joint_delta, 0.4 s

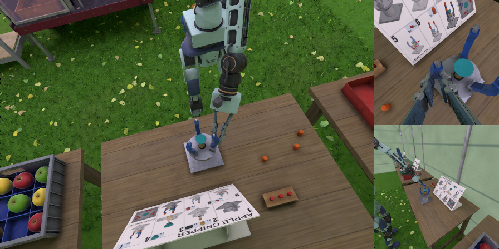R joints -10 37 -20 107 -43 9 67, 634 -148 1019, 47 -34 -81, -51 -86 7, 13. Torso joints 453. Base. Camera 958 -258 1725, -51 2 -86, 23 96 -12

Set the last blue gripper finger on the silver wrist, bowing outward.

R496500496501499499502514
